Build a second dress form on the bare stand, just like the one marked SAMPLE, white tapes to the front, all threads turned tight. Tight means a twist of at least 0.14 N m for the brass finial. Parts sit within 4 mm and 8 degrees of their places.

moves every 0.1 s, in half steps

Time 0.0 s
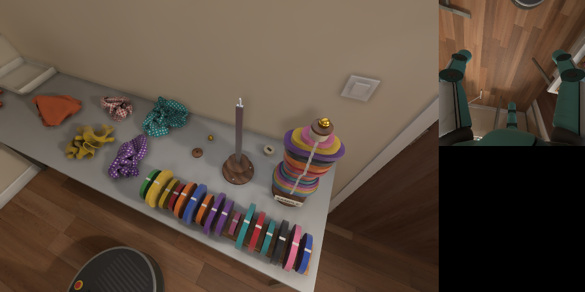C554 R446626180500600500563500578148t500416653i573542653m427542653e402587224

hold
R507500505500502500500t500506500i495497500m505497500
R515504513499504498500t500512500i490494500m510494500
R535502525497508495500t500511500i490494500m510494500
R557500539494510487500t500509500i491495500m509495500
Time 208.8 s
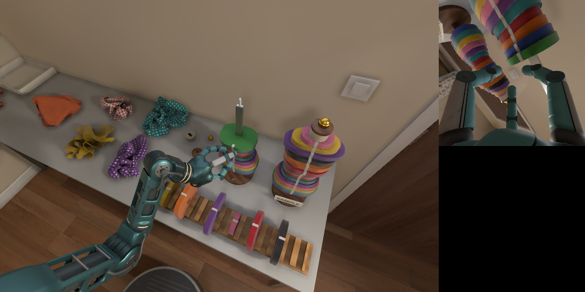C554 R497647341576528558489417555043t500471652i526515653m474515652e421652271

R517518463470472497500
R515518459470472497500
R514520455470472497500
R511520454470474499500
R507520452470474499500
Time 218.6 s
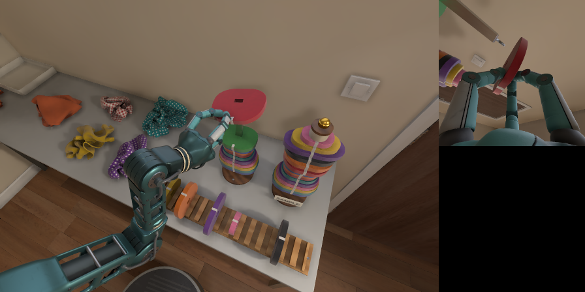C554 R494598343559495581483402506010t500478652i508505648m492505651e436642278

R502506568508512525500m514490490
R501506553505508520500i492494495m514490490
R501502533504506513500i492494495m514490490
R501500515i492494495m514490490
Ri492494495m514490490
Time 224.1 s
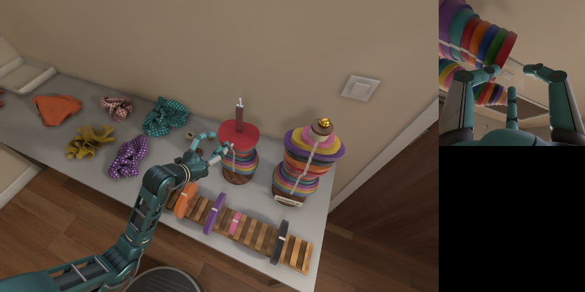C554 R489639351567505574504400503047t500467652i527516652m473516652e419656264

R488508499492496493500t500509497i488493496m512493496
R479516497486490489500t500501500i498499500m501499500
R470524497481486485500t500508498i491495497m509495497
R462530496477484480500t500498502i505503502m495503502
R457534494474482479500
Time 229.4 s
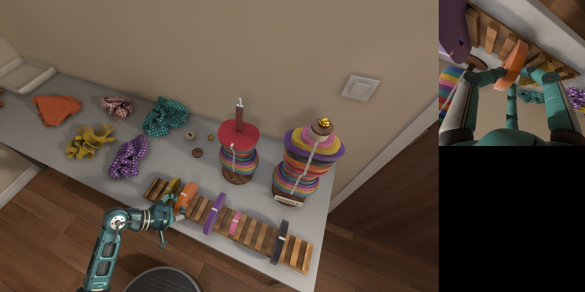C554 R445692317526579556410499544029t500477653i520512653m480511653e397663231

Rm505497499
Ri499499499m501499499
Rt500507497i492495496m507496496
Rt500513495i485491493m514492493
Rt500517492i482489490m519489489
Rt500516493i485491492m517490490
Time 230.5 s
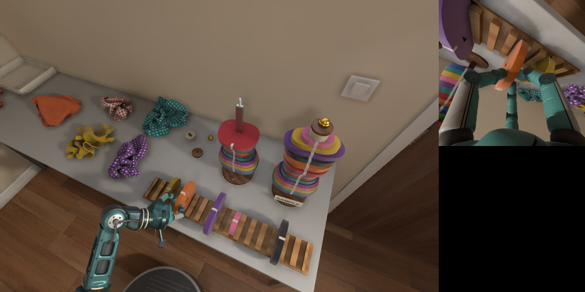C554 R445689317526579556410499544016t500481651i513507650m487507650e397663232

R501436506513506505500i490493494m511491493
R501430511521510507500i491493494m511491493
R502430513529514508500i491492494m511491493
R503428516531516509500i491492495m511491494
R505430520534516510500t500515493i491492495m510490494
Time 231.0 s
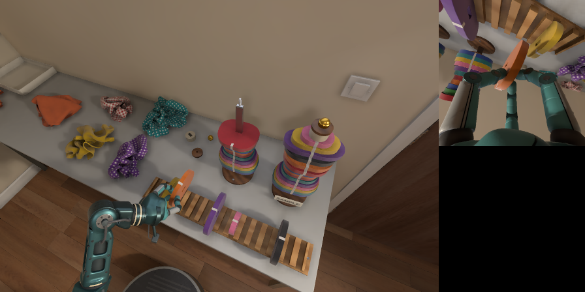C554 R445670320527568568415484550016t500481651i512507649m487507650e398663237

R509430527537518511500i491492495m510490494
R513436536537520511500i491492495m510490493
R520436546534520510500i491491495m510490493
R528438553533520508500i492491495m510489493
R532438556533520508500i492491494m510489493
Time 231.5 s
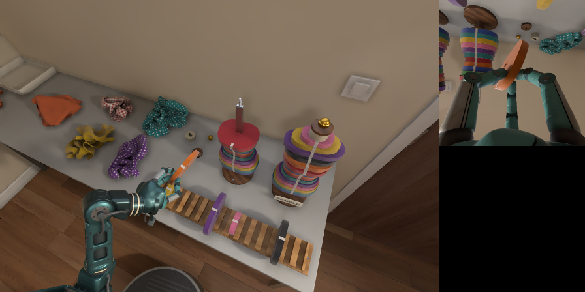C554 R450652330535548580427461555016t500481651i513507650m487507651e402662247

R534438555534520510500i492491494m510489493
R532434551534520510500i492491494m509489493
R532430547536520509500i492491495m509489493
R533428544536520509500t500515492i493491495m509488493
R534428541534520510500i493491495m509488493
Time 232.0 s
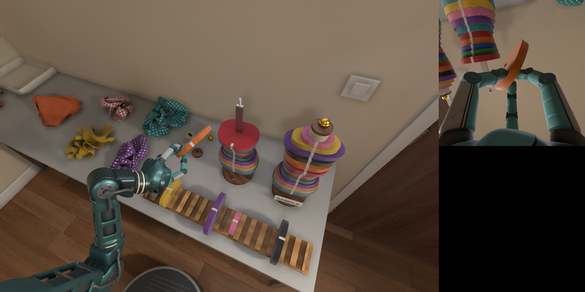C554 R458635343547526584441438552016t500481651i513507650m487507651e407658263

R534426537534520510500i493490495m509488493
R533426535535520512500t500514493i493490495m509488493
R533424531535520512500i493490495m509488493
R533422526535520512500i493490495m508488493
R533422522534518510500t500515493i493490495m508488493
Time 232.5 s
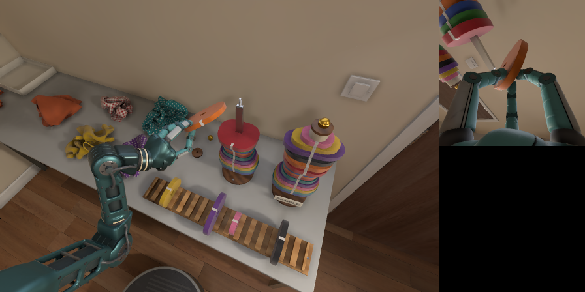C554 R467617351559508581455420541016t500481651i513507650m487507651e413651278

R532422520533518513500i493490495m508488493
R532432520531520514500i493490495m508488494
R534446519529520515500i494490495m508488494
R537466517529522517500i494490495m508488494
R542482517525524519500i494490495m508488494
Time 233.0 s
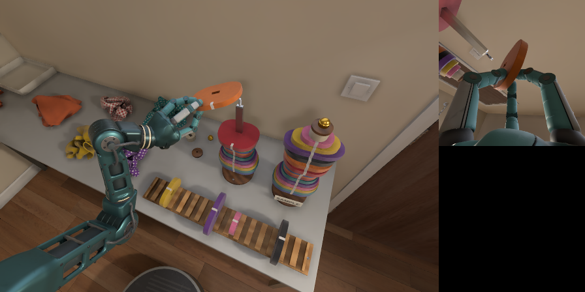C554 R477599357574495568474406521016t500481651i513507650m487507651e418642289

R543496519522526523500i494490495m507487494
R544502521520526523500i494490495m507487494
R543504519520524522500i494490495m507487493
R540504518519522520500i494490495m507487493
R531502514517518516500i495490495m507487493
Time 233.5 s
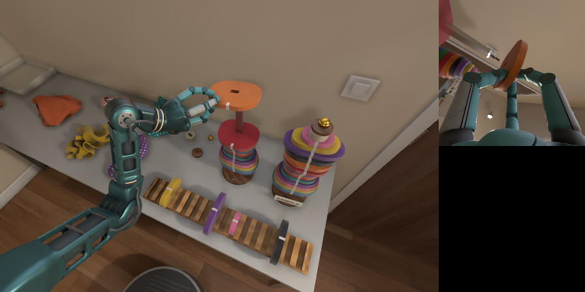C554 R488599361587499549496400506016t500481651i513507650m487507650e422634296

R522500509510512511500t500513494i487493492m514492491
R512500505505506506500
hold
hold
hold
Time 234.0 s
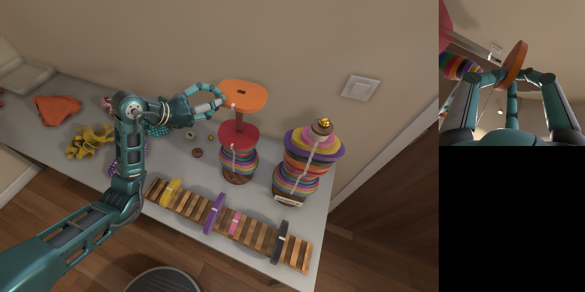C554 R492600362590502543502400501015t500481651i512507649m488507650e424631298

R500500500
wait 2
R498504501
R498508501501500497500m513492493
R498518501
R497528499501500497500
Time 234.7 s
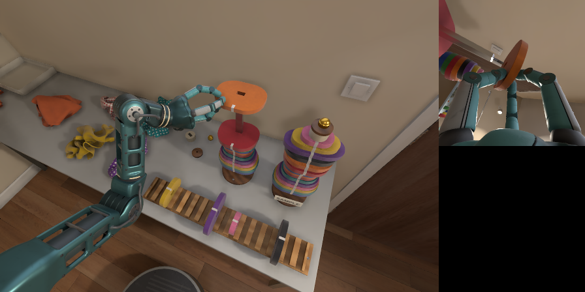C554 R492602363590501543501400501015t500481651i512507649m488507650e423633297

R498536501
R498540501
R500540500i489493494m513492492
R499540498
R499530498
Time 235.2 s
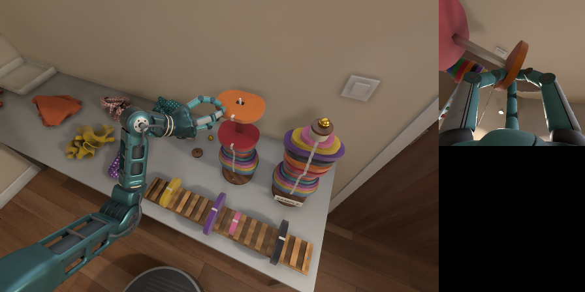C554 R491612363590500543500400500015t500480652i512507649m488507650e421638293

R500520500
Ri488493493
hold
hold
R500500500t500510495i491495495m510494494
Rt500504498i497498498m503498498
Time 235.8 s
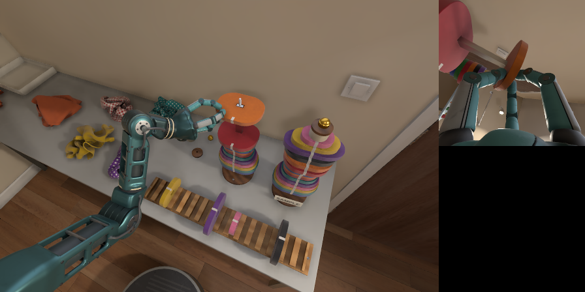C554 R491614363590500544500400501015t500480652i512507649m488507650e421639291

Rt500499500i501500500m499500500
Rt500499500i501501500m499501500
Rt500499500i502501500m498501500
Rt500499500i502501500m498501500
R500500500t500496499i506504500m493504500
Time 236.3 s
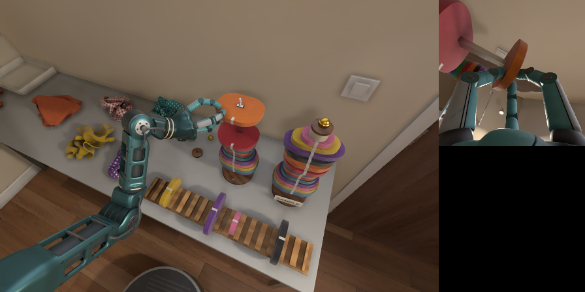C554 R491614363590500544500400501021t500476652i514508650m486508650e420639291

Rt500490500i514508502m485508502
Rt500488500i515509502
Rt500493500i509505502m491505501
Rt500499500
R500504500m499500500
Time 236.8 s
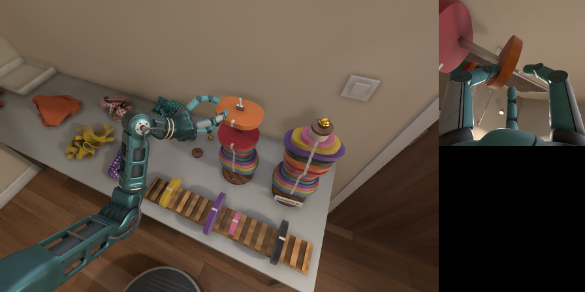C554 R491614363590500544500400501050t500465652i528516652m472516652e420639291

R500510500
R500524500
R500538500
R499556498
R496566497
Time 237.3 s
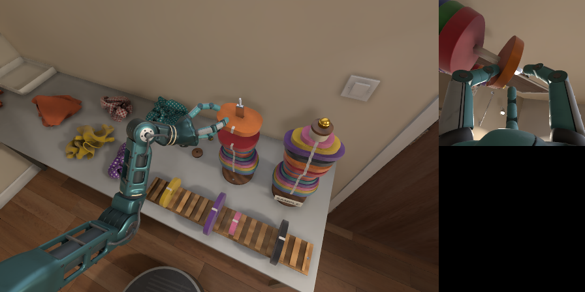C554 R491624363590500543500400501049t500466652i528516652m472516652e419643288

R490562494
R482550491
R474530488
R471514485
R473504486
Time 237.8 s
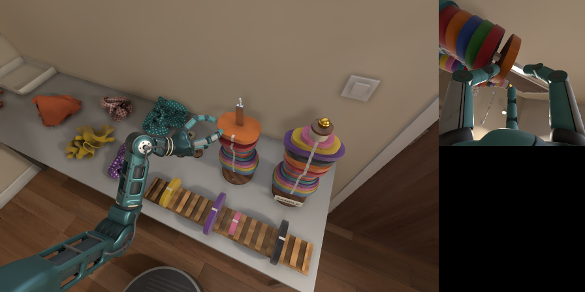C554 R486633360590500544500400501049t500466652i528516652m472516652e415648282

R482502491
R491500495t500501500
R497500499t500502500
hold
hold
R500500496497496499500t500502500i498499500m501499500
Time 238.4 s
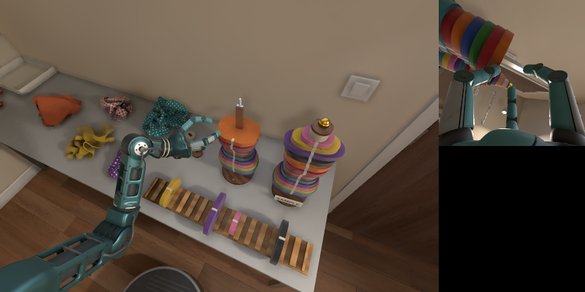C554 R484633359590500544500400501048t500468652i528516652m472516652e413649281

R500498491493492499500t500502499i497498499m503498499
R500498482486486498500t500510497i487493496m512493496
R500496478479482499500t500501500i499499500m501500500
R501494470475478499500t500507498i492495497m508495497
R502494468474474497500t500496502i505503502m495503502
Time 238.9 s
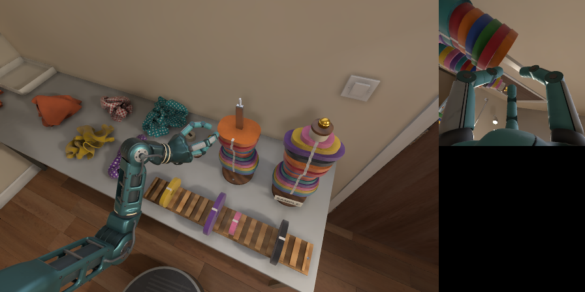C554 R484632356585505553498401512035t500473651i521512651m478513650e415651277

R507498470471474496500m496502502
R515504472471476494500
R526510476470476493500
R533518477471476490500
R540524478470478488500
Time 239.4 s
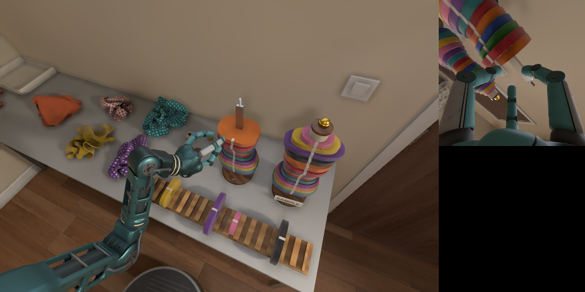C554 R488634348570518569487408537042t500471652i525515652m474515652e420652273

R542530477470478488500
R544532472468478489500
R542534468469478491500
R540534464469478491500
R539534461469476491500
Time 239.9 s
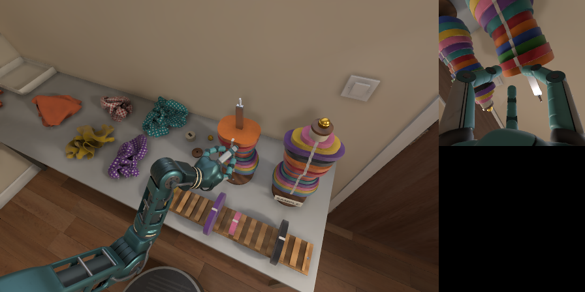C554 R498643341558532575469423556042t500470652i525515652m474515652e426652269

R538536455470476493500
R538538450470476493500
R535540445468478494500
R533540441468478494500
R532540438469478495500
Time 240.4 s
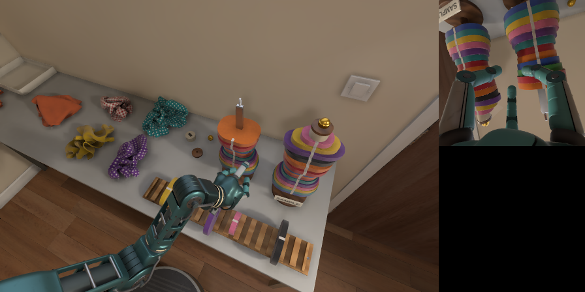C554 R507653328544550575452443567042t500470652i525515652m474515652e431652263

R532540433469476495500
R529538428469476495500
R527540424470476497500
R525540419468476498500
R523538415468476498500
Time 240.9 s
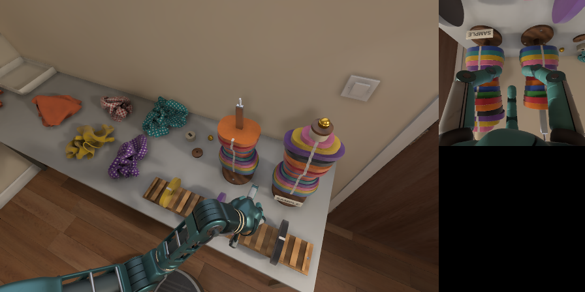C554 R514663311532566568437461567042t500470652i525515652m474515652e435652256

R521538412468476498500
R519538408469476500500
R516538405469476500500
R518536404469476500500
R523540415470476497500
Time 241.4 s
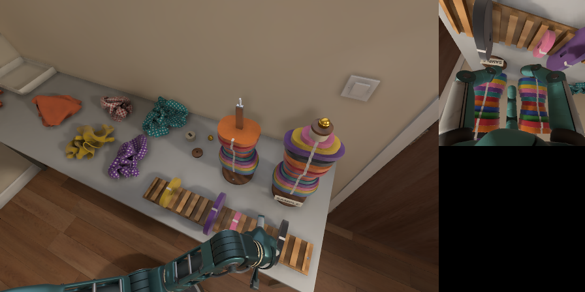C554 R519674285518584550421481559042t500470652i525515652m474515652e438652249

R533542430471476494500
R542544455474476493500
R548540476478480491500
R542532490485486492500
R528522498490490494500
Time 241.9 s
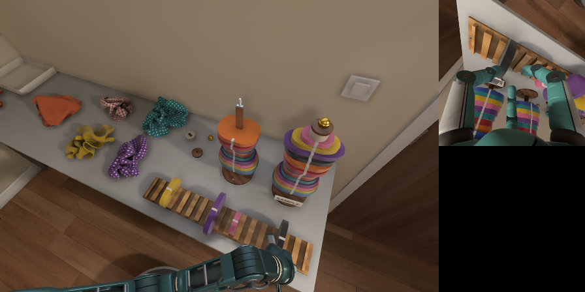C554 R529685273514593535411497545042t500470652i525515652m474515652e443650247

R513510500
R504502500498498496500
hold
hold
hold
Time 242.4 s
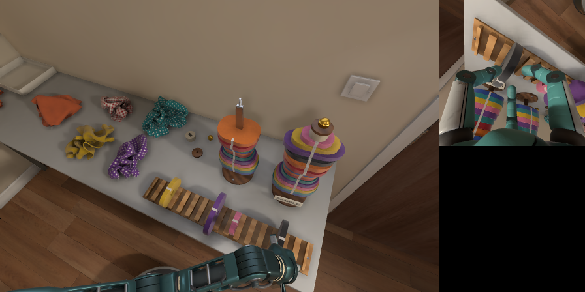C554 R531686273516593533410500543042t500470652i525515652m474515652e444649247

R500504504
R502510508
R504518512501500497500
R504524513
R504530513
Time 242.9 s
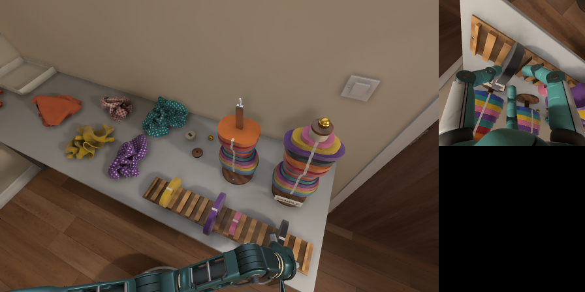C554 R532689275517593534410500543042t500470652i525515652m474515652e443649248

R506528513
R504522509
R503514505
hold
hold
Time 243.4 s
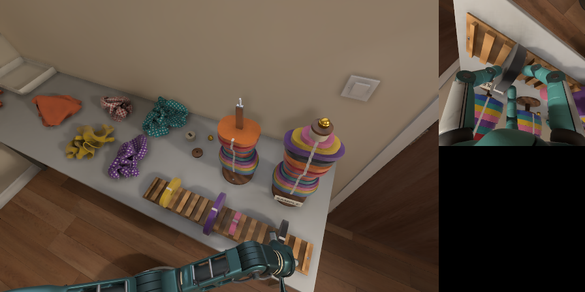C554 R533694277517593534410500543042t500470652i525515652m474515652e444649249

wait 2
Rt500503500i498499500m502499500
Rt500505500i497498500m504498500
Rt500505500
Rt500505500i496498500m504498500
Rt500505500i497498500m504498500
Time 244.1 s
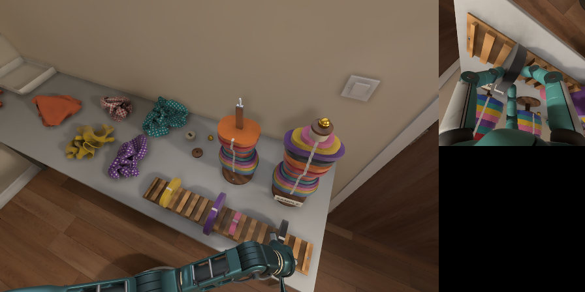C554 R533694277517593534410501543034t500476652i522513652m478513652e444649249

Rt500505500i496498500m504498500
Rt500499500i496498500m504498500
Rt500499500i501500500m505497500
Rm505497500
Rm505497500
Rt500507497i492496497m506496496
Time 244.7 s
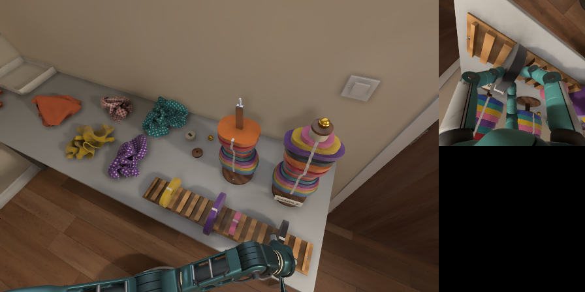C554 R533694277517593534410501543029t500476653i521512652m483510653e444649249

Rt500513494i485491493m513493492
Rt500518492i480488490m518490488
R500492500t500516493i485491492m516490490
R500482500i488493494m514491492
R498466501502500499500t500515493i491494495m512492493
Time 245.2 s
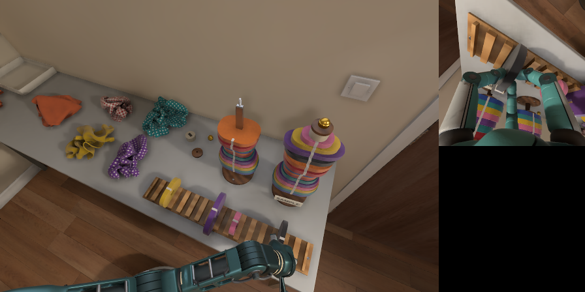C554 R533693277517593534410501543016t500480652i513507649m488507650e444649249

R496454497504502498500i491494495m511492493
R491440487510502497500i491494495m511492493
R484432477515504495500i491493495m510492493
R474426466523506493500i491493495m510491493
R466424463531508491500i492493495m510491493
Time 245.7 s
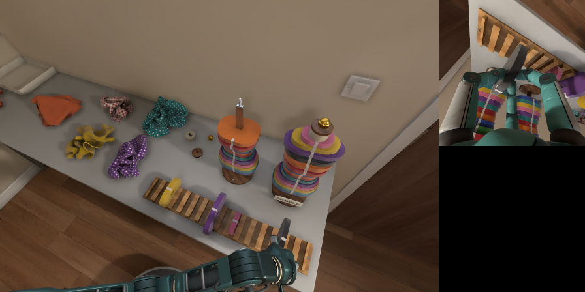C554 R530679274521589540411500545015t500480651i512507649m488507650e441651245

R468426480534508492500i492493495m510491493
R472430507536510496500i492493495m510490493
R480434541538510499500i492493495m509490493
R486438567538512504500i492492495m509490494
R488438584537512507500i492492495m509490494
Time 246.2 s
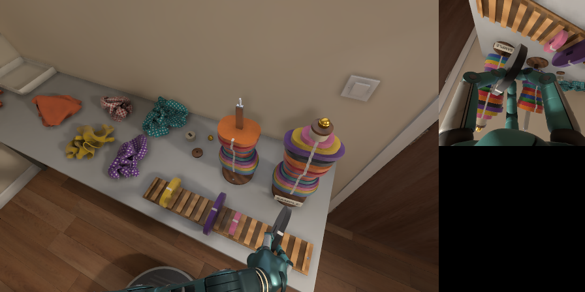C554 R523659278530570565416487552015t500480651i512507649m488507650e437653242

R487438587537512507500i492492495m509489494
R482438582537510507500i493492495m508489493
R482438580538510508500t500515493i493492495m508489493
R480438577537512511500i493492495m508489493
R476438574537512513500i493492496m508489494
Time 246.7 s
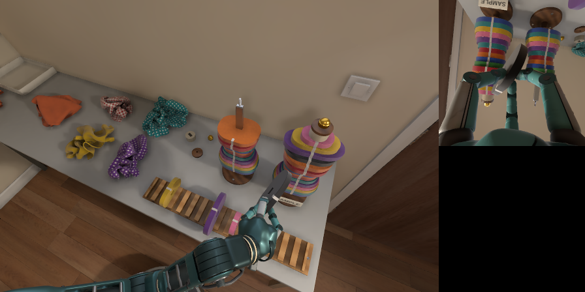C554 R519643300533548581423464553015t500480651i512507649m488507650e439652249

R474438570536510514500i493492496m508488494
R473438567536510514500i493491496m508488494
R471440563536510514500t500516492i493491495m508488493
R469442560534510515500i493491495m507488493
R467442556535510516500t500515493i494491495m507488494
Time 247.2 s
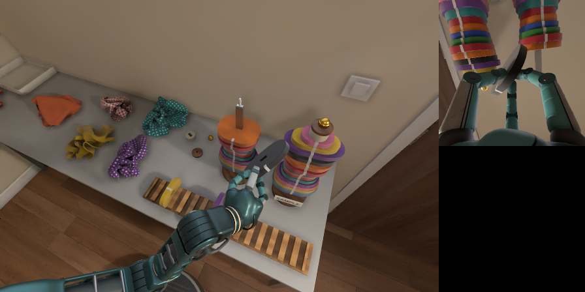C554 R512627317537526589434440545015t500480651i512507650m488507650e439650255

R466444553534510519500i494491495m507488494
R466446548534510519500i494491495m507488494
R465446546532510520500i494491496m507487494
R465448542532510520500i494491496m507487494
R464450540530508521500i495491496m506487494
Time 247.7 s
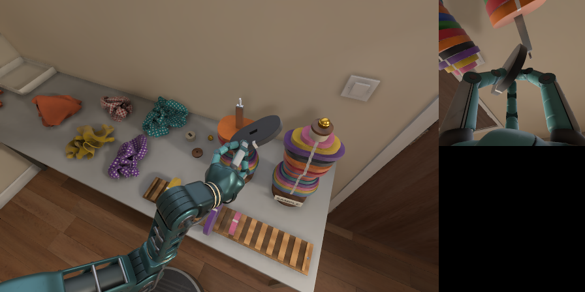C554 R504612330543506590450419530015t500480651i513507650m488507650e438648263

R462454536531508523500t500515492i494491495m506487494
R460456533531508523500i495491495m506487494
R461460530529510523500i495491495m506487494
R465464533528510524500t500514493i495491496m506487494
R473472545521514525500i495491496m506487494
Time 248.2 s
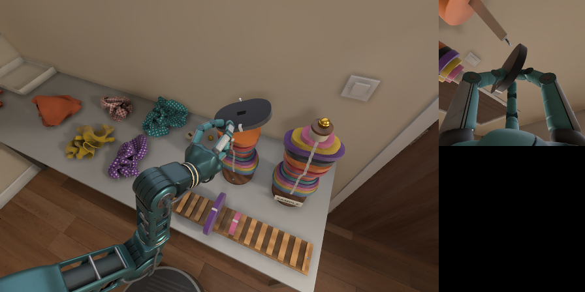C554 R495602337550494586468406512015t500481651i513507649m488507650e436647270

R483482555517518525500i495491496m506487494
R492492571512522525500i495490496m506487494
R499500579510526524500i495490496m506487494
R500502578507526523500i495490496m506487494
R500502569503522521500i495490496m506487494
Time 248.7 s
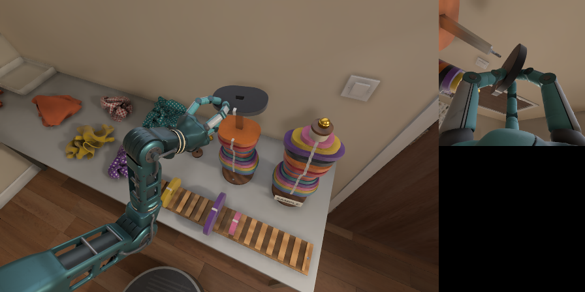C554 R493599355568497573493400502015t500481651i513507649m488507650e432639285

R502500550503516514500i496490496m506487494
R502500530503510510500i496490496m506487494
R502500513i496490496m506487494
R500500504501502502500i496489496m506488494
Ri496489496m506488494
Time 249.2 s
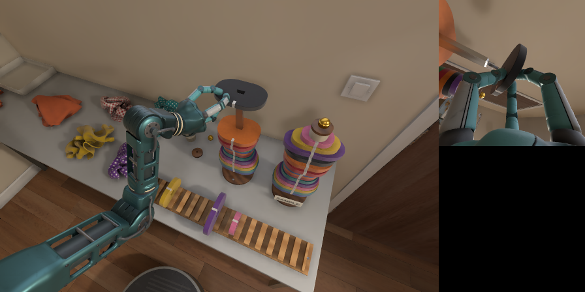C554 R494600363575502567501400501015t500481651i513507650m488507650e431635291

Ri496489496m506488494
Ri496489496m506488495
Ri496489496m506488495
Rt499515493i496489496m506488495
Rt499515493i496489496m506488494
Rt499515493i497489496m506488494
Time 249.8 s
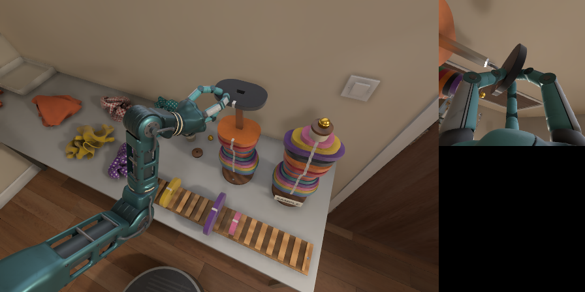C554 R494600363575502566501400501015t500481651i513507650m488507650e431635291

R500502500t499514493i497489496m506488494
R501508502499500498500t499514493i497488496m506488495
R501520502498502496500t499515493i497488496m506488495
R501530502500502496500t499515493i497488496m506488495
R500536500t499515493i497488496m506488495
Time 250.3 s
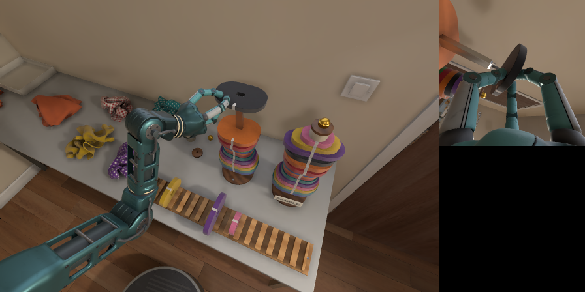C554 R494603363575501566500400501015t500481651i513507650m488507650e429637290

R499538498t499515493i497488496m506488495
R499540498t499515493i497488496m506488494
R500538500t499515493i497488496m506488494
R500530500t499515492i497488496m506488494
R500520500t499515492i497488496m506488494
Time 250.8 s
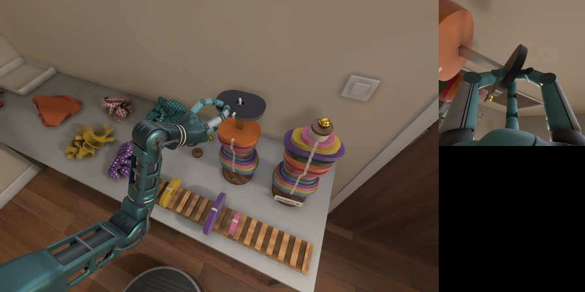C554 R494612363575500566499400501015t500481651i513507649m488507650e427642285

R500512500t499515493i497488496m506488495
Rt499514493i497488496m506488495
Rt499514493i497488496m506488495
Rt499515493i498488496m506488494
Rt499515493i498488497m506488495
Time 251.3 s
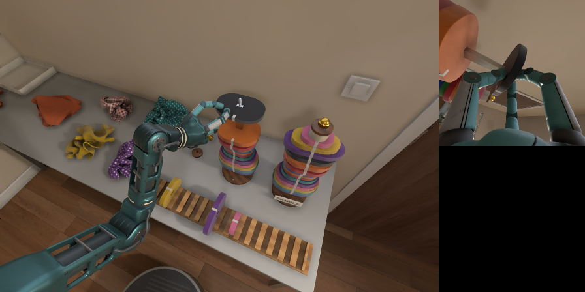C554 R494614363575500566499400501015t500481651i513507649m488507650e426642285

Rt499515493i498488496m506488494
Rt500507497i498495499m503494498
Rt500500499i499500500m500500501
R500500500t500499500i501500500m499500500
Rt500499500i501501500m499501500
